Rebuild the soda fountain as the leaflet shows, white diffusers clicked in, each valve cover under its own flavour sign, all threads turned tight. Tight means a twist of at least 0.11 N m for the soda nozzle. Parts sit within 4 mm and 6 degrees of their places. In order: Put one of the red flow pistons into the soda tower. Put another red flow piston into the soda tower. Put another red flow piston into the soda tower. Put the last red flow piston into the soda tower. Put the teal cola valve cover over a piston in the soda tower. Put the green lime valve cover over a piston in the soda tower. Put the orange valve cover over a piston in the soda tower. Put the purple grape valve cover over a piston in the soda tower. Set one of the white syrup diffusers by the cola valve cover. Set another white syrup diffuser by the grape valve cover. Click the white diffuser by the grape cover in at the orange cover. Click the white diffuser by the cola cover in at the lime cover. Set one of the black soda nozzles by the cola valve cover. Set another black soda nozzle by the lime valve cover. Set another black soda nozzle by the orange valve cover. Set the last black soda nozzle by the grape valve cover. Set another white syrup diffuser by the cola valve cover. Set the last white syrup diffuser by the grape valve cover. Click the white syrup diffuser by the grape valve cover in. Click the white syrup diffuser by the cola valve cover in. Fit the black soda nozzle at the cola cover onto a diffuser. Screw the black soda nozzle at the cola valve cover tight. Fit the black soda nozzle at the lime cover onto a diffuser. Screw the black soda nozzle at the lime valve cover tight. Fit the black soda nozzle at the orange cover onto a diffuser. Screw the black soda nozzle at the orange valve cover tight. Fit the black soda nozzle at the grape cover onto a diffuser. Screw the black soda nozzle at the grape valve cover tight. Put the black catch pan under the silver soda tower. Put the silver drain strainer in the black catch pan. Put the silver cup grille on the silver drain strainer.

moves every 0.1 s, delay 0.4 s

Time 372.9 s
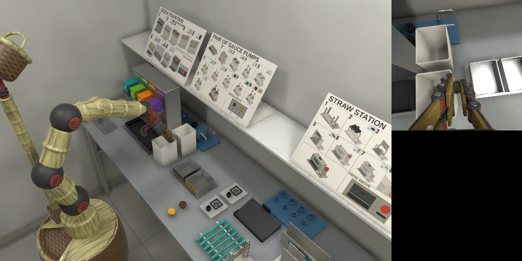C541 R459797584538589526554502416011e377690490

R462524539501498500500
R465531542500498500500
R468534544500498500500
R473533542
R479529537500498501500
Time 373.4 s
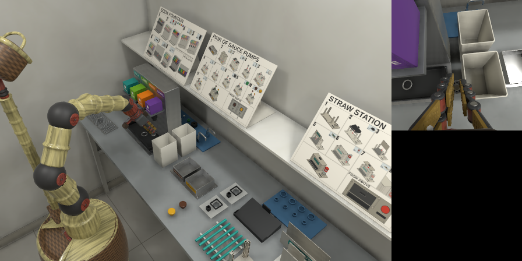C541 R435801602538588528556502417011e373692496

R485523532499498502500
R489520528499499503500
R492517527499499503500
R495515526498499503500
R497514525497499504500
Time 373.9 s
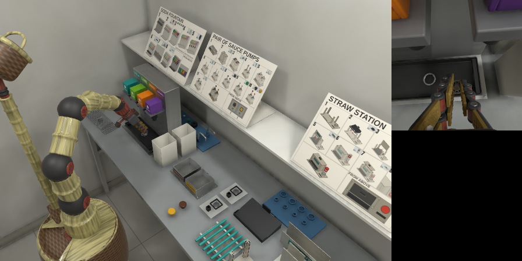C541 R419818624538588528559500419011e374701517

R498514524497499505500
R499516518498499504500
R500516511499499502500
R500511503
hold
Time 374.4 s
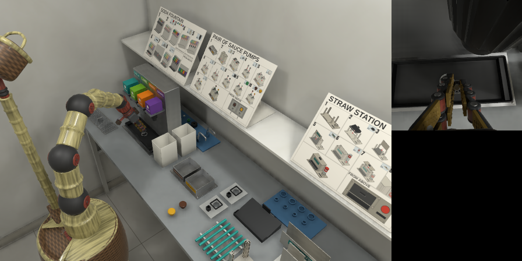C541 R415827638533591524560500420011e376709533

hold
hold
hold
hold
R501498498
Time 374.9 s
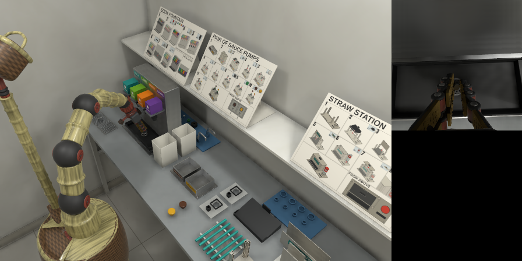C541 R415834644529593522561500420011e378715541

R502498498
hold
hold
hold
R498500499500500502500
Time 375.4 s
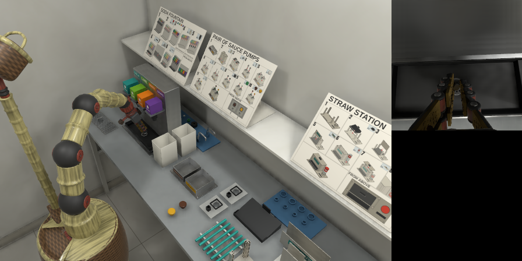C541 R415834644529593522561500420011e378715540

R496503500500500504500
R497505500
R499505499
R499503498
hold
hold
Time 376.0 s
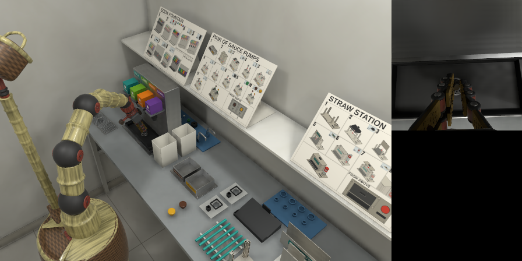C541 R415835644526594522561501420011e378715541

R499499498500500500513
hold
hold
hold
hold
